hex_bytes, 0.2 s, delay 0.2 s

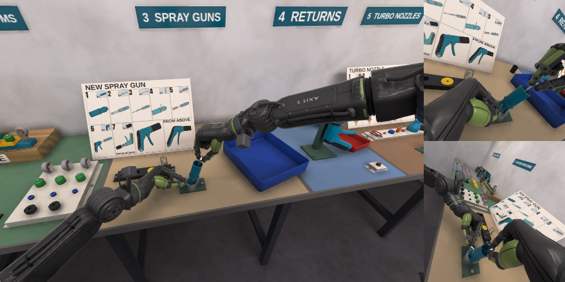R -31 368 431, -30 95 4, -89 -29 35, 0, tips 16 38 124, 16 55 126, 7 45 63, -10 43 56, -22 41 51. L -97 455 413, 87 45 19, 20 2 -98, 0, tips 15 -40 124, 17 -51 126, 6 -44 69, -10 -41 61, -21 -40 55. Base. Head -11 35. Camera 1283, 0 58 81, 100 0 0

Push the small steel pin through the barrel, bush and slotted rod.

8008028037F87FE722FF08008008008008008008008008008008008008008008007F17EB7F9800800800FFF800800800800800800800800800800800800800800800800800800800800
